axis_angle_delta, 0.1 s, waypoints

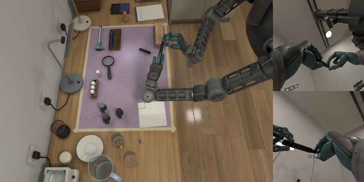R 532 -23 254, 98 -19 0, -4 -21 98, 8, tips 15 33 124, 25 54 125, 6 59 124, -10 43 56. L 559 81 249, -21 -98 1, 17 -5 -98, 11, tips 15 -33 125, 24 -56 126, 6 -61 126, -10 -41 61. Base. Camera 624 814 1243, 6 -47 -88, -100 0 -7

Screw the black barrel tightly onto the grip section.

right position: 0.0 0.0 0.0; gripper: 0.0; thumb: 0.4 1.4 -0.4; index: -0.2 -0.9 -0.4; middle: 0.0 -0.4 -0.2; ring: 0.0 0.0 0.0
left position: 0.1 0.0 0.1; rotation: -0.10 -0.99 -0.06 5.8; gripper: 1.3; thumb: 0.0 0.2 0.0; index: 0.0 -0.2 0.0; middle: 0.0 -0.2 0.0; ring: 0.0 0.0 0.1
base: 0.0 0.0 0.0
